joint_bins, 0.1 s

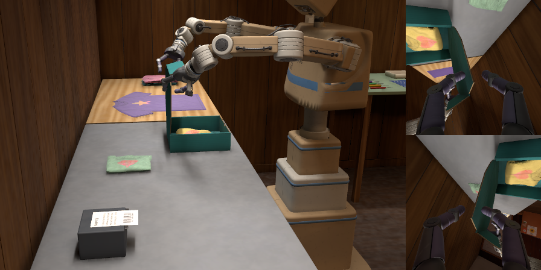R joints 101 32 -96 55 -42 33 -36, 637 -179 267, 42 69 -58, -91 32 -27, 31, tips 0 -24 146, 0 24 146. L joints 107 33 -111 58 -28 38 -25, 637 187 270, 42 -69 -58, 91 33 27, 31, tips 0 24 146, 0 -24 147. Torso joints 461. Base. Camera 746 1788 628, -13 -94 -32, -99 14 0

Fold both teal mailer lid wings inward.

127 127 129 129 129 126 129 65 128 128 128 128 128 128 127 127 129 129 128 125 129 64 128 128 128 128 128 128 128 128 128 128
